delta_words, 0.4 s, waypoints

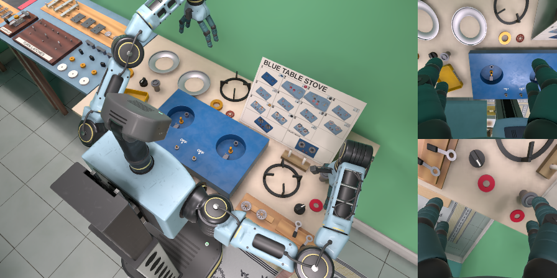R 361 958 404, 0 100 0, 11 0 99, 112, tips 19 -64 131, 19 65 131, -19 65 131, -19 -65 131. L -62 765 922, 0 100 0, 80 0 -60, 112, tips 19 65 131, 19 -65 131, -19 -65 131, -19 65 131. Base. Camera 1120, -3 85 53, 100 3 0

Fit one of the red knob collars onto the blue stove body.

R down 66 near 1 tipaway 0 close 35t500520500i500480500m500480500r500520500 L right 0 tipaway 0 close 33t500479501i500528502m500528502r500472502 B500500500
